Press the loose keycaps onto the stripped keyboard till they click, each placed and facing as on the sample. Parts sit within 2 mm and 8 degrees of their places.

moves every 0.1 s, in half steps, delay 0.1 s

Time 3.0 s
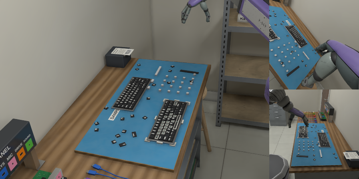C532 R558639616500600500400500501093t515490622i521603619m504605623r487605619l472601598e594595596

hold
Rm500499500
Ri498500500m500485501r500493502l500498501
Ri496500500m500461494r500464501l501481507
Ri495500500m501442477r501442485l504457503
Rm502449466r503439464l509440482
Rm502471471r504462462l509452467
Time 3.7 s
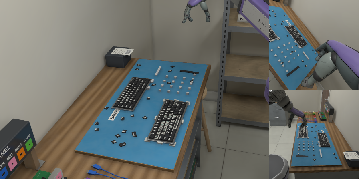C532 R558639616500600500400500501074t515490622i517603619m505555611r487558615l474570605e594595596

Rm501490484r503484472
Rm501497493r501496490l502495487
Rr500499497l501499498
R498494499r500500498l501499498
R498480499e500480500
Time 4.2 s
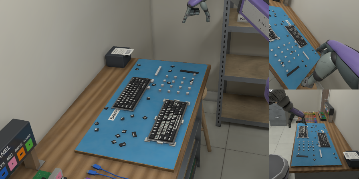C532 R558639616500600500400500501065t515490622i516603619m506536587r491532581l481534574e594595596

R501462498e500462500
R501450498r500500498l501500498e502452501
R501452498e500454500
R498462499e500462500
R498478499
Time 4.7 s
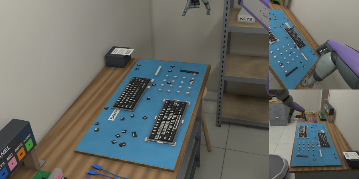C532 R558630616500600500400500501065t515490622i516603619m507536587r491532579l481533571e594587596

hold
hold
R501498498
hold
hold
R496510502500504500500t500503500i499497501
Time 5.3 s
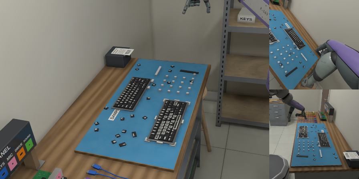C532 R558628616500600500400500501065t515490622i516603619m507536587r491532578l482533571e594584596

R491522505500508500500t500507500i499494502
R487540510500514500500t500510500i500492502
R483550512500518500500t500511500i500491502
R482558514500522500500t500510497i500491498
R479560517500524500500t500511490i500491494
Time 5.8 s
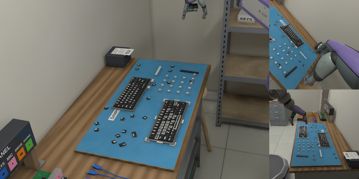C532 R556637618500600499401500511048t515502622i515593621m507536587r491532578l482533571e592590596

R479562517502524501500t500510487i500491489
R479562517503524500500t501509488i501490486
R481562515503524500500t501509492i501490490
R479560517500524500500t501509495i501490495
R479562517500524500500t501510497i501491499
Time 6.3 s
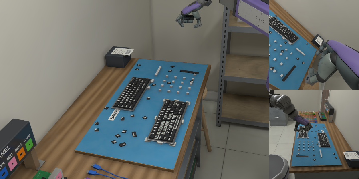C532 R551652622500600500405500531024t516518607i516577606m507536587r491532578l482533571e588603594

R479562517502522501500t501510497i502491496m500499499r500499498l501499499
R481562515503522500500t500499500i500499500m499500500r500500499l501500500
R481562515502524501500t500500499i500499500m500500501
R479562517500524500500t500503499i500495499m500501500r500500499
R479562517500524500500t501516494i503483492m500499496r500499496l501499497
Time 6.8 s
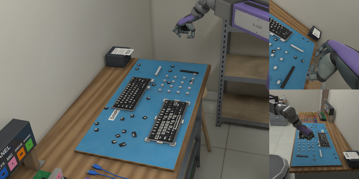C532 R546668627500600500413500549013t517525604i517570605m506536587r491532578l482532570e583616594

R479562517501524498500t500501500i500501500m500501500r500499500l500500501
R479562517503524500500m500500501r500500501
R479562517502522501500t500492503
R481562515502522501500i499504502m500500501
R481562515500524500500
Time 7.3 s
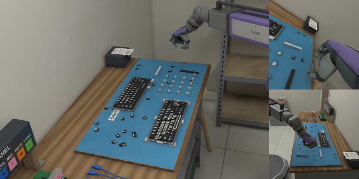C532 R541683632500600500424500565010t517527604i518569605m506536586r491531578l481532571e576629594

R481562515500524500500
R479562517500524500500
R479560517503522500500
R482556517501520498500
R485546513500518500500
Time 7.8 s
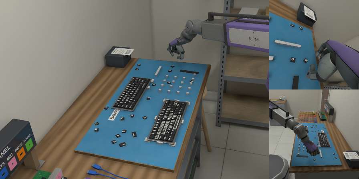C532 R536699636500600500438500579012t517526604i517570605m506536587r491531578l482532571e569642595

R488536509500514500500
R491524505502510501500
R496514502
hold
hold
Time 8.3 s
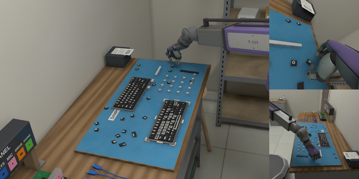C532 R533706638499600500446500584012t517526604i517570605m506536587r491531578l482532571e564649596

hold
hold
hold
R501496498
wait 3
R497516498500504500500
R494534498501508498500
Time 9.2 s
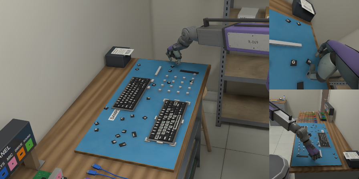C532 R534706638499600500446500584012t517526604i517570605m506536587r491531578l482532571e565649596

R494538498
R497530498
R501514498
R501504498
hold
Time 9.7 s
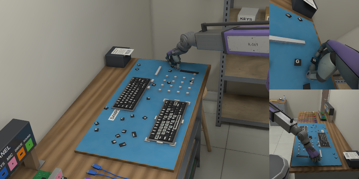C532 R533713638500600501449499586012t517526604i517569605m506536587r491531578l482532571e563655595

hold
Rt500504500i500497500
Rt500505500i501495500
hold
Ri500496500
Ri500496500
Rt500501500i500496500
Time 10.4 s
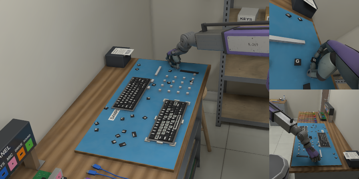C532 R533713638500600501449499586005t517531604i518565605m506536587r491531578l482532571e563655595

Rt500502500i501496500
Rt500503500i501495499
Rt500504500i501495499
Rt500501500i499500500
Rt501501498i500499499m500500499r500500498l501500499
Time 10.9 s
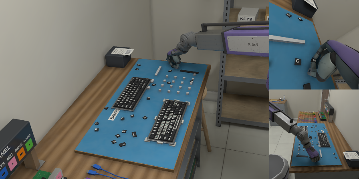C532 R533713637500600501449500586000t517533604i519559604m506536587r491531578l482532571e563655595

Rt501503497i501497498m500498496r500499496l501499497
Rl502499496
Rt500504498i501495498m500498496r500499496l502499496
R500494500m500498496r500499496l502500496
R500488500m500498496r500499496l502500496
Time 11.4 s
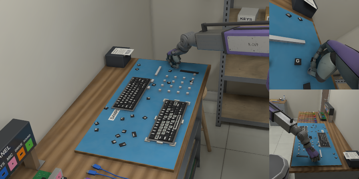C532 R533713637500600501449500586000t518534604i519559604m507534583r492531575l483531567e563655595

R500480500m500499496r500499496l501499496
R500472500m500499496r500499496l501499496
R500474500m500499496r500499496l500500497
Rm500499496r500499496l500500498
Rm500499496r500499496l500500498
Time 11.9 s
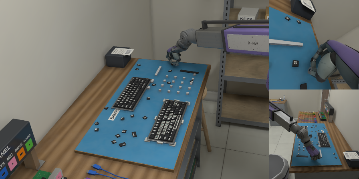C532 R533708638500600501449500586000t518535604i519559604m507532576r492529569l484530560e563651595

hold
Rm500500497r500500496l500501498
R499496494500498500500
R497488478499490502500
R494480455499480502500t499503498i501494497m500501498r500501498
R487482422499464502500
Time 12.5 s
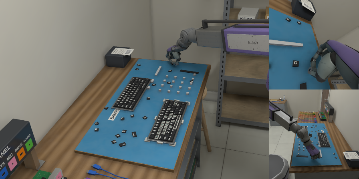C532 R533707636500600500447500585000t518535604i519559604m507532571r492528565l483531556e563650594

R482488395499450502500
R480494376499442502500
R479498367496436502500
R478500365496434502500
R477500366496436502500
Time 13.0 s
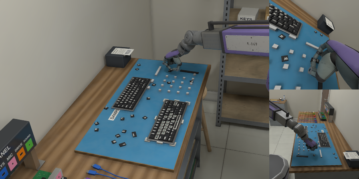C532 R528705612500600499418500557000t518535605i520559604m507532570r492529564l483531556e567648579

R478498365496436502500
R477498366494436501500
R477500366494436501500
R477500366494434501500
R477500363494434501500
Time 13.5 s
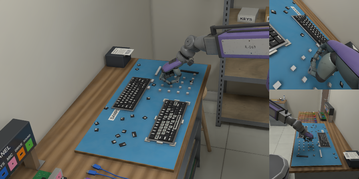C532 R523705579500600497400500507000t518535605i520559604m507532570r492529564l483531556e566647564

R477500363494434501500
R477500363494434498500
R477500366494436498500
R477500366494436498500
R477500366496436499500
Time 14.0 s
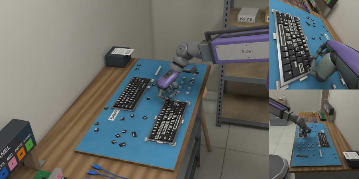C532 R517705546503600495411501454000t518535605i520559604m507532570r492529564l483531556e557647549

R475500365496434499500
R477500366497436498500
R480504379497442498500
R484508397497452498500
R487512422497462498500
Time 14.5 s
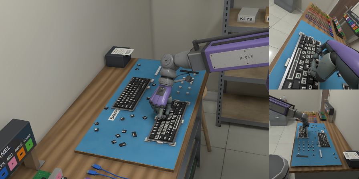C532 R512705515507600497446501416000t518535605i520559604m507532570r492529564l483531556e541647531

R490512444497472498500
R493508470
hold
R501500498
hold
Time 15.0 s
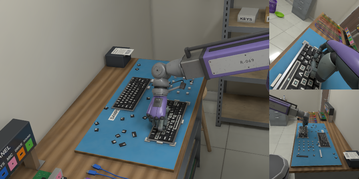C532 R510707502509600497464500407000t518535605i520559604m507532570r492529564l483531556e534650523

hold
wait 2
R500500503
R500500503500498500500
hold
hold
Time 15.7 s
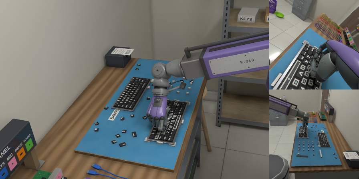C532 R510708503509600497465500406000t518535605i520559604m507532570r492529564l483531556e534650523

R502504501
R502510504
R502510504
R500506503
hold
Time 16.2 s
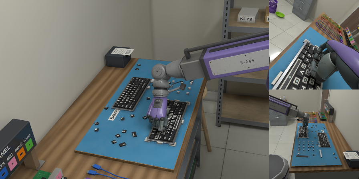C532 R510709503509600497465500406000t518535605i520559604m507532570r492529564l483531556e534651523

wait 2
R501502498t499501499i500497498
R501502498503500500500t499500500i500501500r499500500
Rt500499500r500500501
R502498501503500500500r501500500
R502496501t500497500i499503501m500500505r500500503l500500502
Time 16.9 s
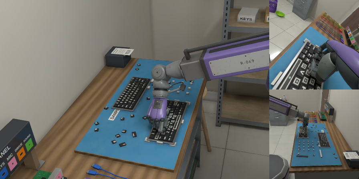C532 R510710503509600498465501406000t517535605i519560604m507532570r492529564l483531556e533651523

R500492500500498500500t500494501i499506501m500502509r499501507l500499506
R486484499500490500500t499492500i498509501m500502509r499501505l500500506
R466476499500480503500t500494499m500503509l500501509
R435476496499464504500m500502508r500501503
R415484492499450504500r500501503l500501505
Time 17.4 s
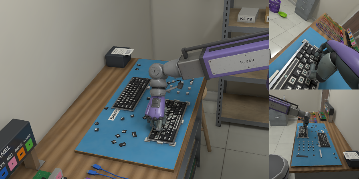C532 R507707503509600499471502404010t517526604i518568605m507534580r492530571l482531563e529649523

R396492493499440504500m499501504r500501503l500501504
R389496493500436507500r499501503
R385498492497434508500
R389500493497436508500r500500502l500501502
R399502493496440505500
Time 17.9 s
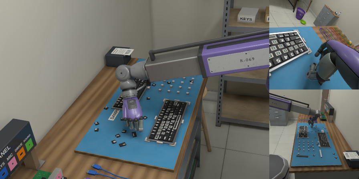C532 R483705501504600502519501402012t518526604i517570606m506536586r491532576l482532569e495649521

R412504496496450505500
R434508497498462503500l501500501
R456508499499474504500
R478504499500486503500
R493500500
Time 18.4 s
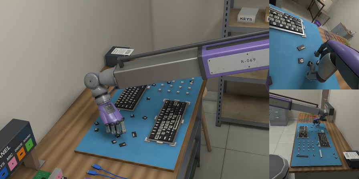C532 R463707500501600500555500417012t518526604i517570606m506536586r492532578l482532570e468651516

hold
R503500500500500500500
hold
R504506501t500503500i501496499
R506520502500504500500t500505500i501495499
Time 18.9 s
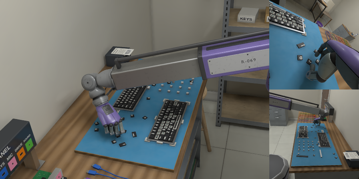C532 R462707499500600500557500418012t518526604i517570606m506536586r492532578l482532570e467652516

R508530503
R506526502i500495499
R503516502t500502500
R502506501i500496499
Rt500502500i501496500
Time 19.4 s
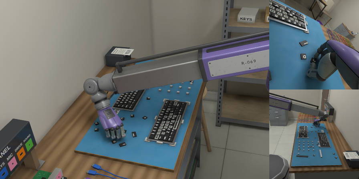C532 R462713500500600500556500417004t518531604i518563604m506536586r492532578l482532570e468656516

Rt500503500i501496500
Rt500504500i501496500
Rt500501500i499500500
Rt500501499i500498499m500500499r500499498l500500499
Rt500503498i500496498m501498496r500499496l501499497
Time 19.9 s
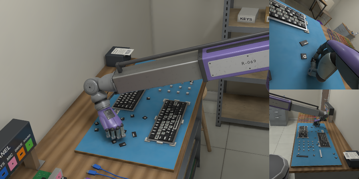C532 R462713500500600500556500417000t517533604i519559604m506536586r492532578l482532570e468656516

R502496501l501499496
R502488501t501504498m501498496r500499496l502499496
R502480501i501495498m500498496r500499496l501499496
R500472500t500504497i501494497m500498496r500499496l501500496
R501474498m500499496r500499496l501500496
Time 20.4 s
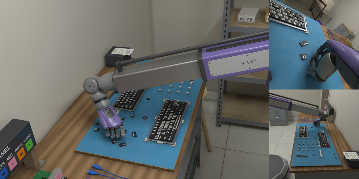C532 R462711500500600500556500417000t518535604i519559604m507534581r492530573l483531565e468655516

R503484500m500499496r500499496l501500496
Rm500499496r500499496l501500497
Rm500499496r500499496l501500497
Rm500499496r500499496l500500498
R503496502500502500500
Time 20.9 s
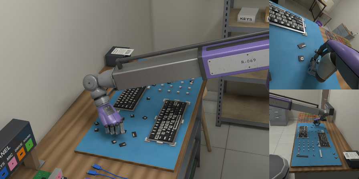C532 R462708500500600500556500417000t518535604i519560604m507532574r492528567l484531558e468652516

R520486510500510500500m500500497r500500497l500501499
R543476520501520498500
R577480534502536497500
R603490544501550496500t499504498m500501499r499501498
R623498554501560496500
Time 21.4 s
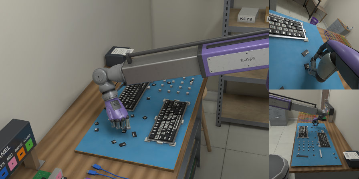C532 R472705505502600501541500409000t518535604i519560604m507532571r492528564l483531557e477649521

R627498558500562493500
R630498560500564493500
R627500558500562493500
R617504552500556493500
R599506546499548494500
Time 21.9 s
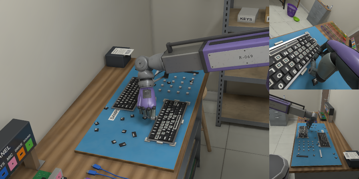C532 R503705518507600499489500401000t518535605i519559604m507532570r492529564l483531556e517649536

R574510535501536496500
R554512524500526497500
R530514513501514498500
R512514507
R502510501
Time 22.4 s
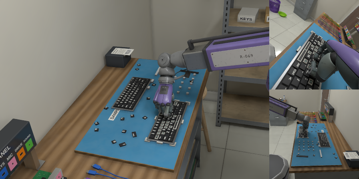C532 R518708525508600496465500406000t518535605i519559604m507532570r492529564l483531556e539651541

R500506500
hold
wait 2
R500500500501500498500t500502498i501497498r500500499
R500502500504500498500t501500500i500499500r500500501
Rt500499500i500501500r499500500
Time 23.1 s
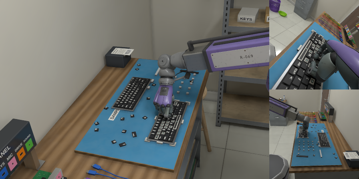C532 R518710525509600497465500406000t518535605i519559604m507532570r492529564l483531556e539652541

R501498498r500500499
R501496498t500498500i500502500r500500499
R498492499500498500500t500496500i499505501m500500506r500501506l500499505
R487484500499484502500t500493501i499508501m500501511r500501507l500499507
R470478502500466503500t500493500i499507501m499502511r500501505l500500506
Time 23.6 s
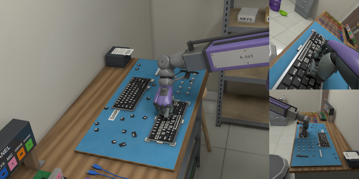C532 R517709525510600499466502406000t518532605i519562605m507532571r492529566l483531558e539651540

R452478503499444504500m499503509r500501503l500501508
R436484504500426507500t499498499m499503506r499501503
R425490505497414508500t499500499m500501503r499501503l500501506
R424496504497412508500m500501503r499501503l500501502
R428502505495418506500r500501503l500501502
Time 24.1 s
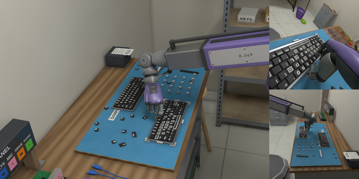C532 R505705525505600502513501401011t517526604i518569606m506535585r491531575l482531568e517649541

R439506504496430505500r500500502l500501502
R454508505498446503500
R466508502498460503500
R482504501499478502500
hold
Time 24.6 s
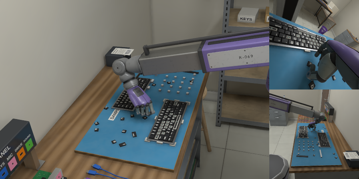C532 R491707526501600500563500422011t517526604i518569606m506536587r491531578l482532570e493651537

hold
hold
hold
R503514502500498500500t500502500i500498499
R506530505500494500500t500505500i500495499
R505532504
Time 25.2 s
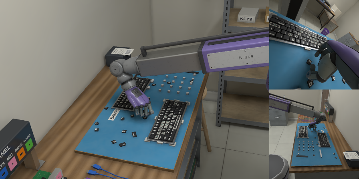C532 R490708526500600500566500425011t517526604i518569605m506536587r491531578l482532570e492652536

R503524502i501495499
Ri501495499
Rt501502500
Rt500502500i500496500
Rt500503500i500496500
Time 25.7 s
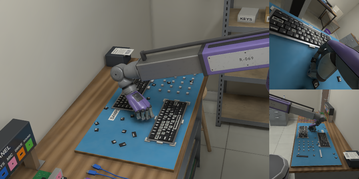C532 R491713527500600500568500427002t517531604i519561604m506536587r491531578l482532570e491656537

Rt500504500i500496499
Rt500500499i500499499
Rt501503498i501497498m500499497r500499497l501500499
Rm500498496r500499496l502499496
R501492498t501505498i501496498m500498496r500499496
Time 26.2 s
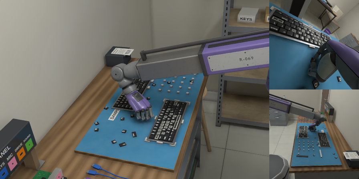C532 R491713527500600500568500427000t517533604i519559603m506536586r491531578l482532570e491656537

R501486498t500504498m500498496r500499496l502499496
R502476501m500498496r500499496l501499496
R502472501m500499496r500499496l501499496
R502480501i500495498m501499496r500499496l501500496
Rm501499496r500499496l501500497
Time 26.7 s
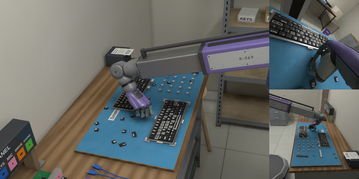C532 R491709527500600500568500427000t518535605i519559604m506533580r492529572l483530563e492653536

Rm500499496r500499496l501500497
Ri501494497m500499496r500499496
hold
R510492500500508500500m500500497r500500496l500501499
R522482501501524498500
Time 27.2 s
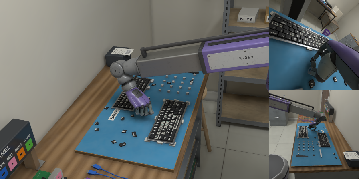C532 R491708527500600500568500427000t518535605i519559604m507531574r492528567l484530558e492652536

R542478505502546497500
R561484506504568495500t499503497m500501498r500501497
R576492506502582494500
R582496505502590494500
R579502505500588493500
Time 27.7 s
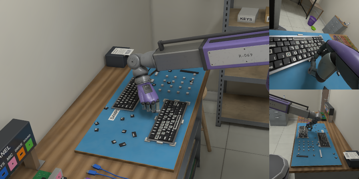C532 R503705528504600501525500403000t518535604i519559604m507532570r492529564l483531557e509649542

R571508507500580493500
R558512507499564494500
R545512504498548496500
R528510504498530499500
R513510503500514500500
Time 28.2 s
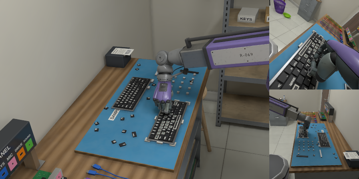C532 R518707529509600497469500405000t518535604i519559604m507532570r492529564l483531557e537650545

R504510501
R500508500
R500506500
hold
hold
